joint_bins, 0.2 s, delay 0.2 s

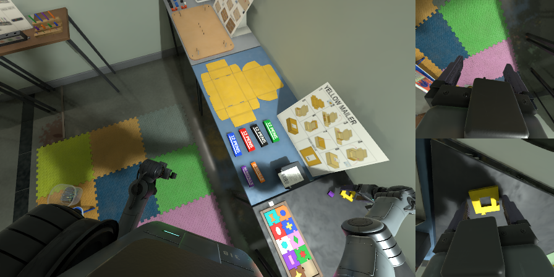R joints 33 37 44 25 3 -73 -37, 392 -744 28, 0 1 -100, -35 -94 -1, 76. L joints -41 -3 3 132 -6 -90 1, 200 250 59, 0 0 -100, 0 -100 0, 94. Torso joints 490. Base. Camera 210 15 835, 30 9 -95, 29 -96 0

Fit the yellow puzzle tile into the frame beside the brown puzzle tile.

131 130 126 122 127 131 129 205 128 128 128 128 128 128 128 255 128 128 128 128
